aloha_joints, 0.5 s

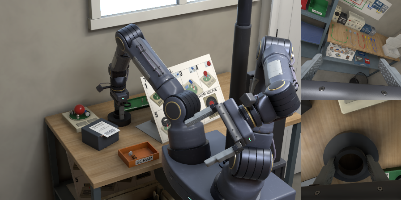R joints 65 35 -30 86 23 44 -95, 102 -675 40, 0 0 -100, -11 -99 0, 58. L joints 60 -33 9 105 54 75 127, 347 331 520, 84 -29 -45, -10 -91 40, 110. Torso joints 589. Base. Camera 943 1181 1172, -42 -78 -46, -88 48 0
[1.047, -0.568, 0.165, 1.826, 0.944, 1.304, 2.212, 1.00, 1.135, 0.613, -0.517, 1.501, 0.395, 0.768, -1.653, 0.53, 0.589, 0.000, 0.000, 0.000]

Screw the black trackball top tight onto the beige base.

[1.047, -0.569, 0.166, 1.826, 0.944, 1.304, 2.213, 1.00, 1.099, 0.575, -0.546, 1.363, 0.336, 0.939, -1.585, 0.44, 0.589, 0.000, 0.000, 0.000]
